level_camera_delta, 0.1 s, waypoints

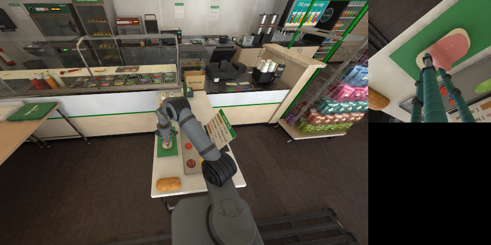R -131 782 567, 0 100 0, -26 0 97, 49. Camera 843, 0 71 71, 100 0 0

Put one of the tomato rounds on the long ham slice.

R502484500500500500522
